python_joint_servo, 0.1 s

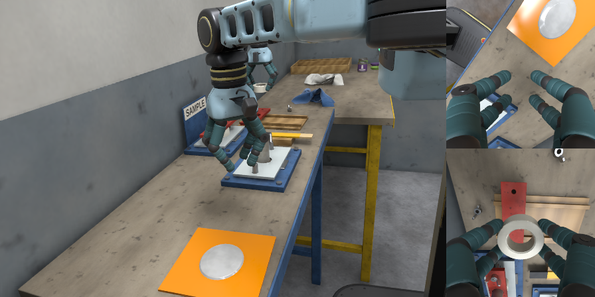R joints 100 68 -100 103 -88 88 40, 467 -333 127, 1 -1 -100, -100 10 -1, 41, tips 19 -29 130, 19 29 131, -19 29 131, -19 -28 130. L joints 123 75 -123 123 -83 85 80, 393 300 134, -1 0 -100, 82 58 -1, 23, tips 19 20 131, 19 -20 131, -19 -20 131, -19 20 131. Torso joints 692. Base. Camera 235 839 378, 30 -88 -37, -95 -28 -10
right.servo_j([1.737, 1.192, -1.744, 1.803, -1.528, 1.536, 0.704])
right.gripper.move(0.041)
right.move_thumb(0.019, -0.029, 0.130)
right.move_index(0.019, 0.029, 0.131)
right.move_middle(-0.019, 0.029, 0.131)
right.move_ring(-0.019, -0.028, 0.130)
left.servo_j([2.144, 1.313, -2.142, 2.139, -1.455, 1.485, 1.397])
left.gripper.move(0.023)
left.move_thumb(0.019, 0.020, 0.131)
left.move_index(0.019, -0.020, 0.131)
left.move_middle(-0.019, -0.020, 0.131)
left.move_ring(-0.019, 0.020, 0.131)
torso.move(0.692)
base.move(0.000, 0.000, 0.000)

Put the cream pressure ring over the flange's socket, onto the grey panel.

right.servo_j([1.741, 1.087, -1.719, 1.904, -1.499, 1.547, 0.908])
right.gripper.move(0.026)
right.move_thumb(0.019, -0.016, 0.128)
right.move_index(0.019, 0.011, 0.126)
right.move_middle(-0.019, 0.011, 0.126)
right.move_ring(-0.019, -0.011, 0.126)
left.servo_j([2.146, 1.314, -2.141, 2.140, -1.455, 1.486, 1.397])
left.gripper.move(0.024)
